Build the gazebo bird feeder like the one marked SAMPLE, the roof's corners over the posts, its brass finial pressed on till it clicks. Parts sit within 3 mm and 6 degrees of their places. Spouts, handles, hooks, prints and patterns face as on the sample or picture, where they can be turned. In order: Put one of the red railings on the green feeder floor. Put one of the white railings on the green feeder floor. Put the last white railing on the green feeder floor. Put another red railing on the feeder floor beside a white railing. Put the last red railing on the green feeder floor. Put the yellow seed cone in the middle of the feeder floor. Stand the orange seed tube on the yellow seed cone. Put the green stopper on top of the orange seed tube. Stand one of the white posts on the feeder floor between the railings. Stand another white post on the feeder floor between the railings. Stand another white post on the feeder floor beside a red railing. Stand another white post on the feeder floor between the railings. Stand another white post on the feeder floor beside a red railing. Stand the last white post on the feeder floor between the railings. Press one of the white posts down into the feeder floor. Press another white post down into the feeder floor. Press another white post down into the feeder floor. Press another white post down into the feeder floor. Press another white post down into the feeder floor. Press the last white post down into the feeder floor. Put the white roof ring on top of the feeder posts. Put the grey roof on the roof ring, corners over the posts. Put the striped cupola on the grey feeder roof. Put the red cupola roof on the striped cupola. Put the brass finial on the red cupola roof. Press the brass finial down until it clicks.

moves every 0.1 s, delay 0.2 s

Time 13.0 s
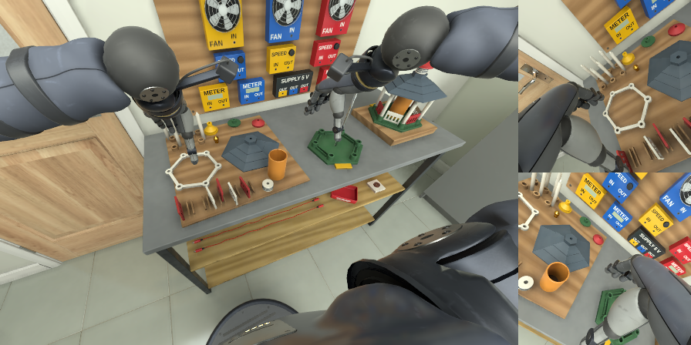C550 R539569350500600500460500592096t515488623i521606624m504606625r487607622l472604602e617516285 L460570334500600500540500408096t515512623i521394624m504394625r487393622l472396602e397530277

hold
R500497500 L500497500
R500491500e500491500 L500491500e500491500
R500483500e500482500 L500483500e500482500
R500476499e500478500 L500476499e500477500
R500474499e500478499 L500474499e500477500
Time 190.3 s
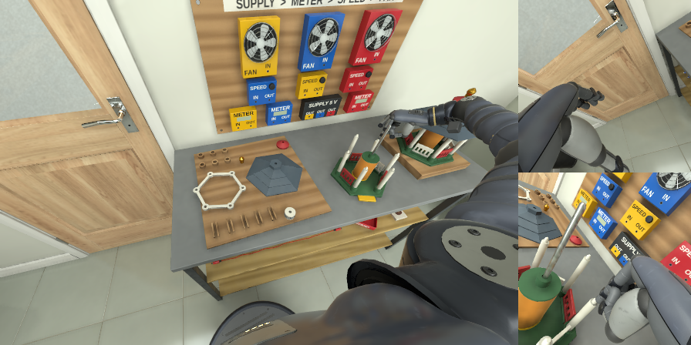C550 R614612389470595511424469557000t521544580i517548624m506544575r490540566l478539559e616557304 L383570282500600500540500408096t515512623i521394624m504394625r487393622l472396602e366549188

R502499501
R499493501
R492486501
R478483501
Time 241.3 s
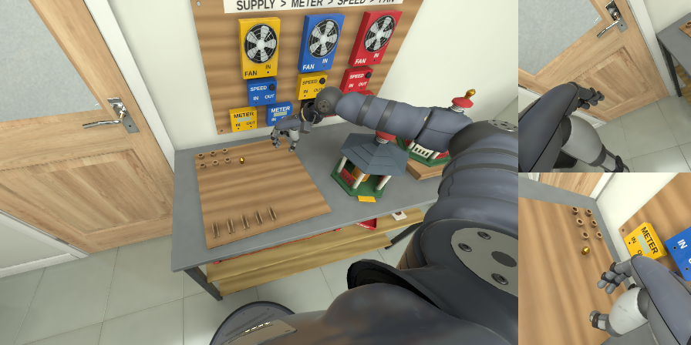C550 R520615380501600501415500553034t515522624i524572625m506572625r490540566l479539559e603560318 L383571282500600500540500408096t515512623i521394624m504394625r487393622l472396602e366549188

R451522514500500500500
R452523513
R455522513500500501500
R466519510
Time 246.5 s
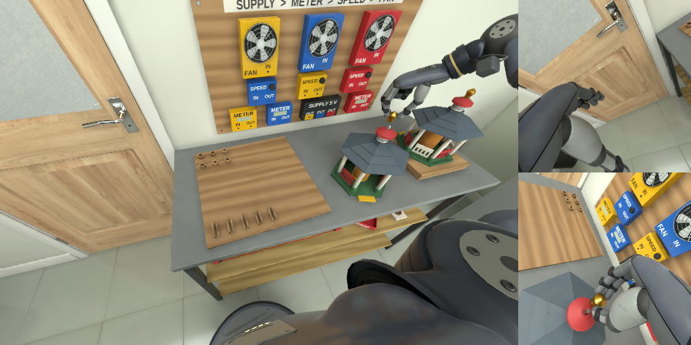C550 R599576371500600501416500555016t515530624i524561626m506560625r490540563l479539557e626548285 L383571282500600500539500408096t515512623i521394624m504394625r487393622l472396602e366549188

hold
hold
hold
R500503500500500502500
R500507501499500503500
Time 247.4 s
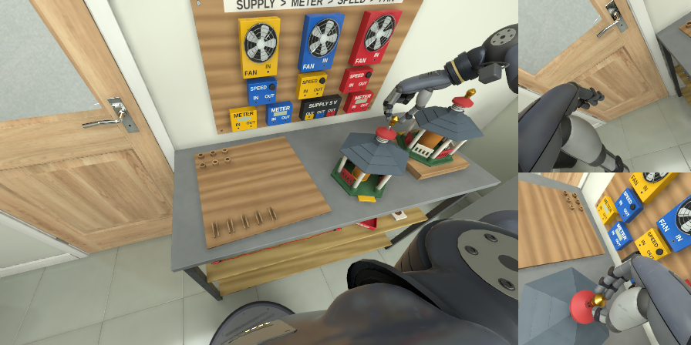C550 R600580371497600499416498555016t515530624i524561626m506560625r490540563l479539557e626548285 L383571282500600500540500408096t515512623i521394624m504394625r487393622l472396602e366549188

R500504499
hold
hold
hold
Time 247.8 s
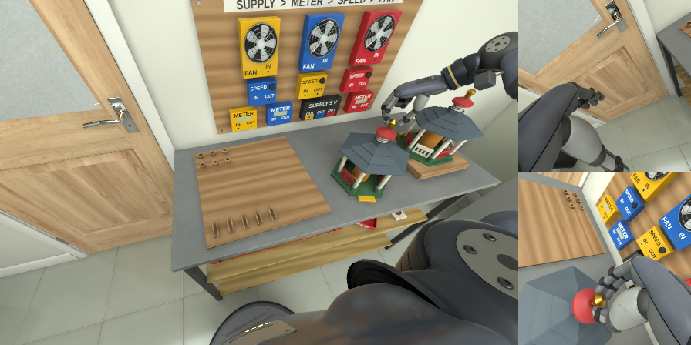C550 R600583371497600500416498555016t515530624i524561626m506560625r490540563l479539557e626548284 L383571282500600500540500408096t515512623i521394624m504394625r487393622l472396602e366549188

R500499500t501502500i500498500
Rt500499500i500499500m500499500
R500498500t500498500i500501500m500502500
R500497500t500497500i500503500m500503500
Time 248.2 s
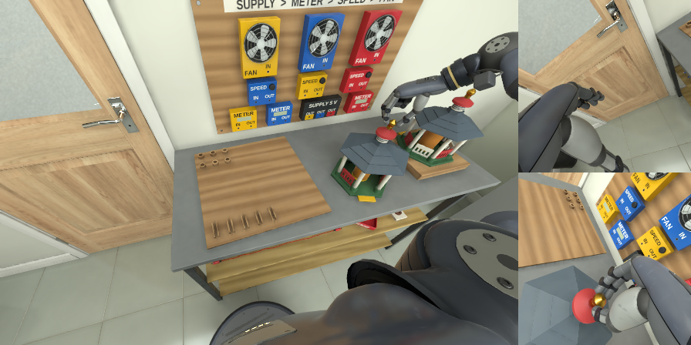C550 R600583371497600500416498555016t515530624i524561626m506560625r490540563l479539557e626548284 L383571282500600500540500408096t515512623i521394624m504394625r487393622l472396602e366549188

R500495500t500496500i500505500m500505500
R500492500t500493500i500509500m500510500r500500501l500500501
R500490500t500496500r500500502
R500491500l500500502
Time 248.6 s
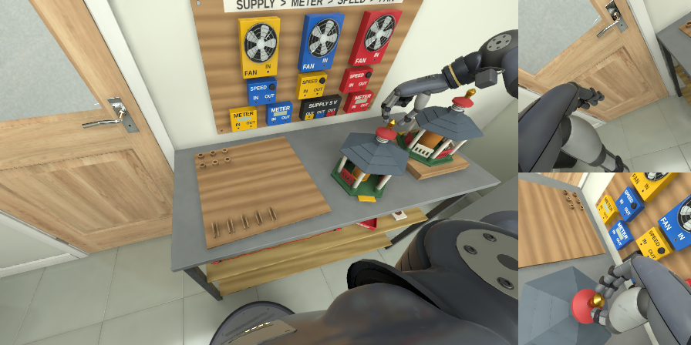C550 R600582371497600500416498554023t515526625i524564626m506563625r490540563l479539557e626548284 L383571282500600500540500408096t515512623i521394624m504394625r487393622l472396602e366549188

R500495500r500500502
R500498499
hold
hold
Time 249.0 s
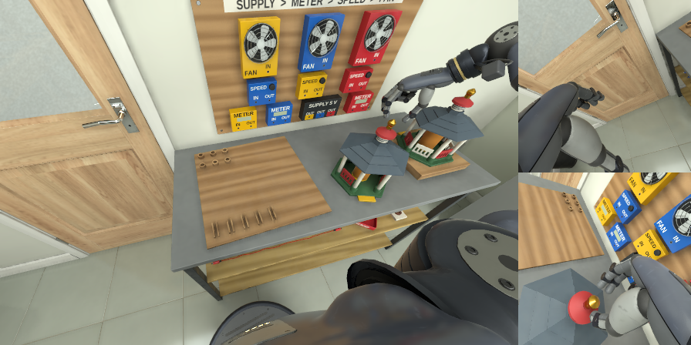C550 R601578371497600500416498555034t515522625i524571626m506571625r490540565l479539559e626548285 L383571282500600500539500408096t515512623i521394624m504394625r487393622l472396602e366549188

R500500500
Rt515506500i501512500m500505501r500500501
Rt540525493i502537495m500523504r499500517l501498505
Rt550545477i503556483m500556495r496527548l497507529
Rt535558462i501551476m498569479r493579545l488541544
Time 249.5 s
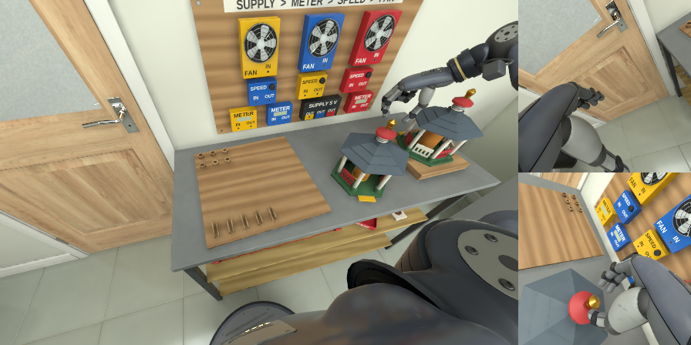C550 R601578371497600500416498555037t525525625i524579626m506575626r490540567l479539559e626548285 L383571282500600500540500408096t515512623i521394624m504394625r487393622l472396602e366549188

Rt501559456m498552475r493597513l478576523
Rt486539470r496573482l484573495
Rt489515489i500507493m499504496r500522488l494536487
Rt500498503i497494506m499490508r501503498l500509493
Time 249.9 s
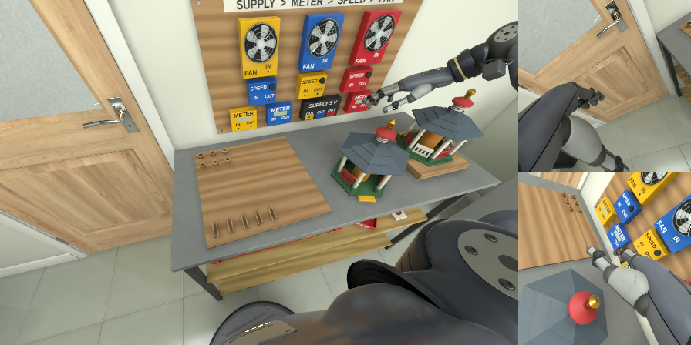C550 R600578371497600500416498555034t567594580i526637603m505649607r483626613l461597603e626548285 L383571282500600500540500408096t515512623i521394624m504394625r487393622l472396602e366549188

Rt498485511i491464523m499456521r501475514l501495503
Rt488472513i491431527m500412503r503432510l506461513
Rt475461506i496424514m502410465r506410475l515429494
Rt469459495i500446500m503446449r506435450l516434466
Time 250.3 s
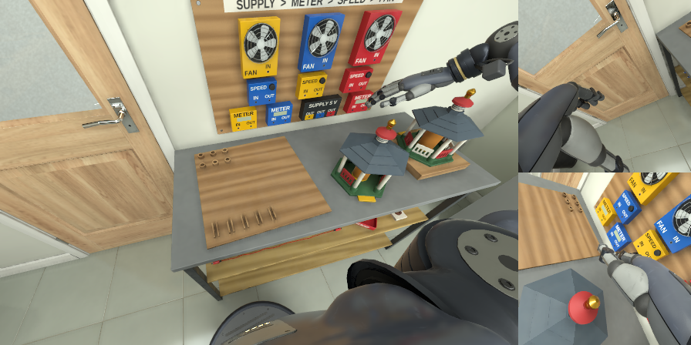C550 R600578371497600500416498555010t557593585i519617619m503619624r484621615l460612594e626548285 L383571282500600500540500408096t515512623i521394624m504394625r487393622l472396602e366549188

Ri501476496r503475458l504465459
Rt486484496i500495499r501496483l506493475
Rt494494498i500498500r500499493l503500492
R500500500500500501500t497497498i500495499r500500496l501500497
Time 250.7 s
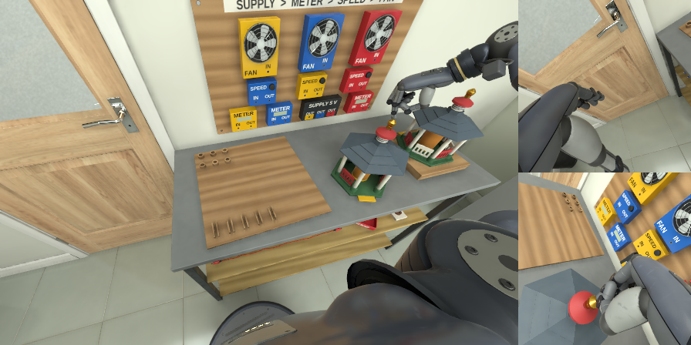C550 R600578371497600500416498555000t528551584i517551625m506544577r490540573l475538569e626548285 L383571282500600500540500408096t515512623i521394624m504394625r487393622l472396602e366549188

R501498500502501506500i500496499
R503497499504502511500e504502490
R504497498505503514500
R504497498506503515500
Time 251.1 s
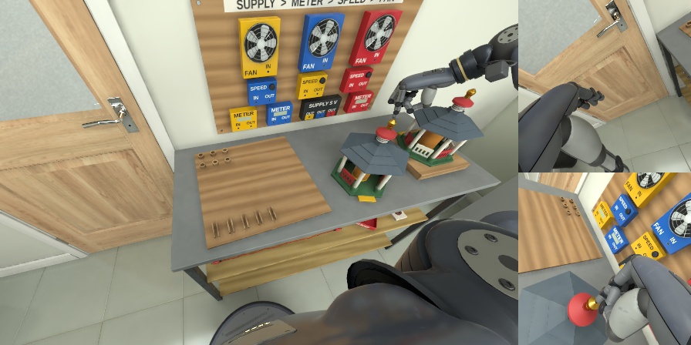C550 R601577371491600502417492555000t521545581i517548625m506544575r490540567l477538560e626548284 L383571282500600500540500408096t515512623i521394624m504394625r487393622l472396602e366549188

R503500499505502513500
R502503500504502509500
R501506500502501504500
R500508500
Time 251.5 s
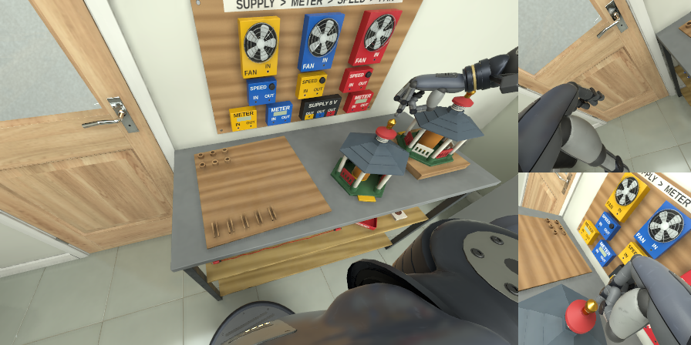C550 R601577371472595510423471557000t521544581i517548624m506544575r490540567l477538560e628548279 L383570282500600500540500408096t515512623i521394624m504394625r487393622l472396602e366549188

R499506500
hold
hold
hold
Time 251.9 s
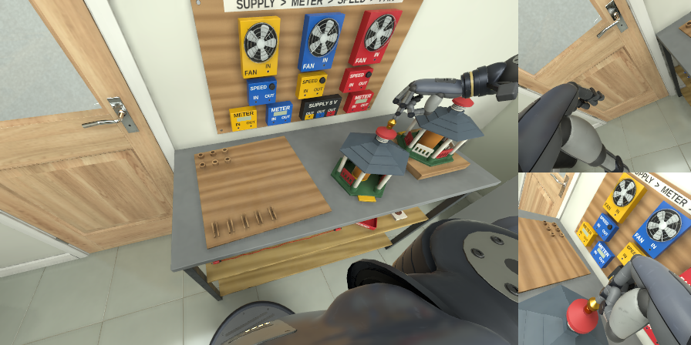C550 R601579371470595511424469557000t521544581i517547624m506544575r490540567l477538560e628548277 L383570282500600500539500408096t515512623i521394624m504394625r487393622l472396602e366549188

R500507500
R500512500
R501516499i500501500
R501519500
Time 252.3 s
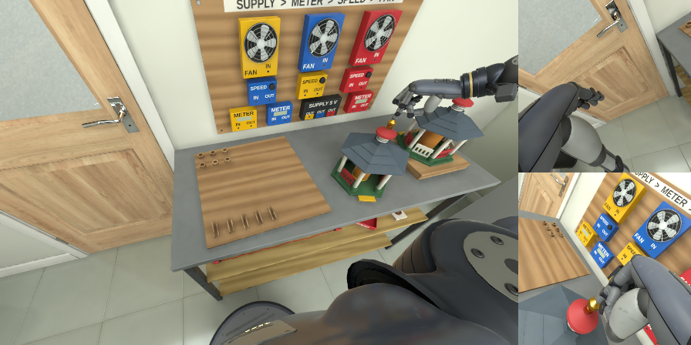C550 R601579371470595512424468557000t521544581i517548624m506544575r490540567l477538560e628548277 L384570282500600500539500408096t515512623i521394624m504394625r487393622l472396602e366549188

R501520500
Ri500502501
R501513501
R500507501
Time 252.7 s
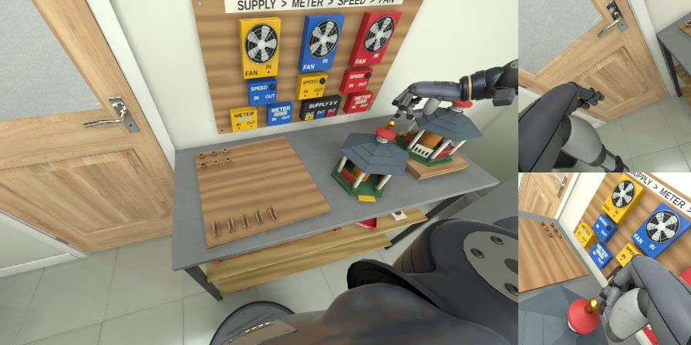C549 R602580372469594514424467557000t521544580i517548624m506544575r490540567l477538560e629548278 L384571282500600500540500408096t515512623i521394624m504394625r487393622l472396602e367549189

R500502502i500499500
R500499501i500498499
hold
Ri500498499
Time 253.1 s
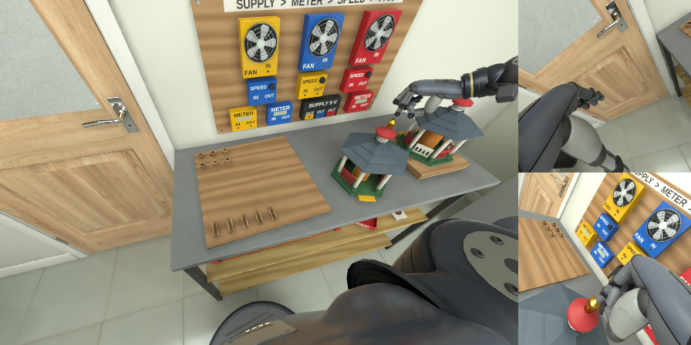C550 R601579371470595512424469557000t521544580i517549625m506544575r490540567l477538560e628548277 L383570282500600500540500408096t515512623i521394624m504394625r487393622l472396602e366549188

R500500500i500499500
Ri500498499
R500499500
R502493498i500498499
R505485494
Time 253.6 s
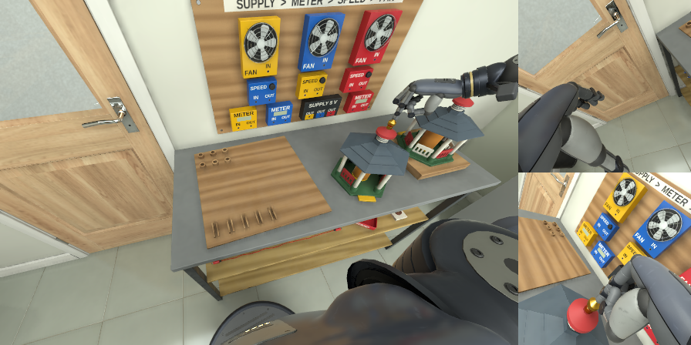C550 R601579371470595511424469557000t521544580i517548624m506544575r490540567l477538560e628548277 L383570282500600500539500408096t515512623i521394624m504394625r487393622l472396602e366549188

R513479486498500498500i500498500
R521476478497500496500i500499500
R526477473496500495500i500501500e503501488
R529480470496500494500i500502501e503500488
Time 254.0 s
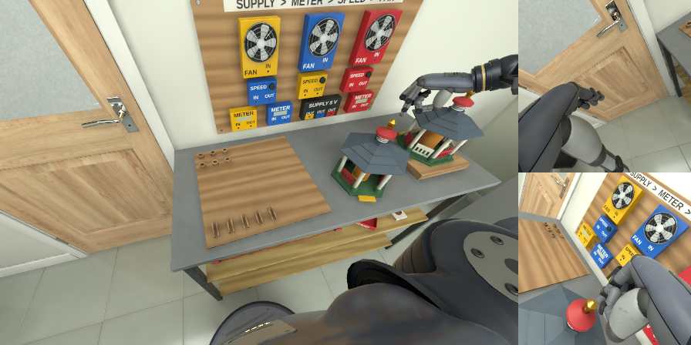C550 R604574368471595510423471557000t521544580i517546624m506544575r490540567l477538560e628548275 L383570282500600500539500408096t515512623i521394624m504394625r487393622l472396602e366549188

R529483470496500495500
R527486472496500495500
R520492478497500496500
R513498486497500497500
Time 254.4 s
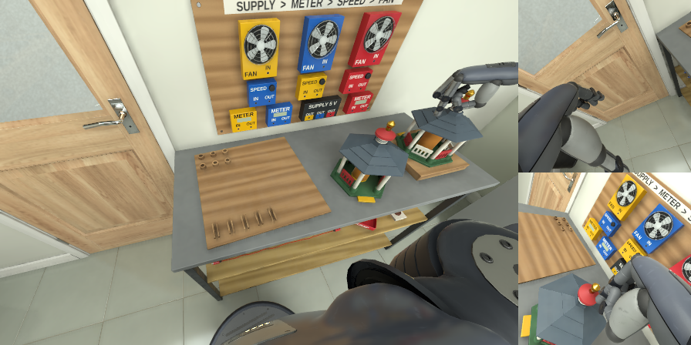C550 R616566355479598505422480559000t521544580i517548625m506544575r490540567l478538560e630548269 L383572282500600500539500408096t515512623i521394624m504394625r487393622l472396602e366549188

R506501494
hold
R500500500
hold
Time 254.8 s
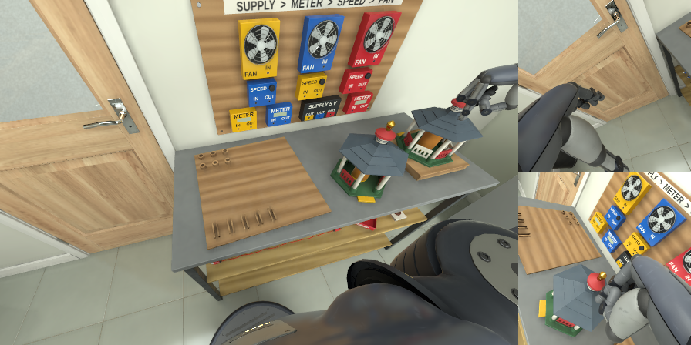C550 R623564348483599501421486559000t521544580i518548625m506544575r490540567l478538560e630547267 L383572282500600500540500408096t515512623i521394624m504394625r487393622l472396602e366549188

hold
R500500500
hold
hold
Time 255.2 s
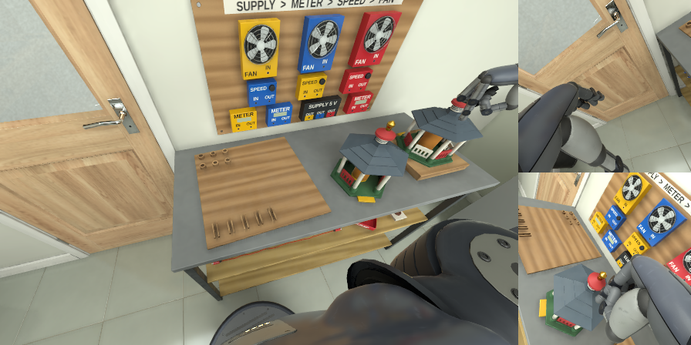C550 R623564348483599501421486559000t521544580i518548625m506544575r490540567l478538560e630547267 L383572282500600500540500408096t515512623i521394624m504394625r487393622l472396602e366549188

hold
hold
hold
hold
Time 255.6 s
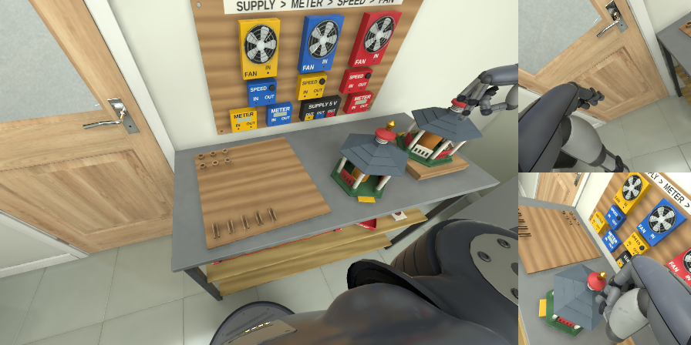C550 R623564348483599501421486559000t521544580i518548625m506544575r490540567l478538560e630547267 L383572282500600500539500408096t515512623i521394624m504394625r487393622l472396602e366549188

done
